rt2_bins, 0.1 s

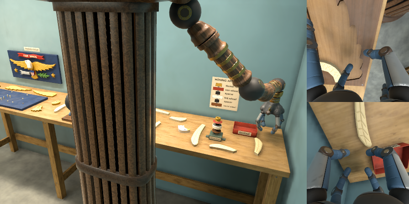R 574 -680 952, 0 0 -100, 87 50 0, 75, tips 0 -47 179, 47 0 179, 0 47 179, -48 0 179. L 353 485 942, 0 0 -100, -64 -77 0, 55, tips 0 37 179, 146 0 158, 0 -37 179, -146 0 158. Base. Camera -899 -510 1664, 85 35 -38, 38 -92 0

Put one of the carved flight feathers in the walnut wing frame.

0 128 128 128 128 128 128 158 128 128 128 128 128 128 128 128 128 128 128 128 128 128 128 128 128 128 138 128 142 130 120 128 133 128 113 130 136 128 133 128 128 128
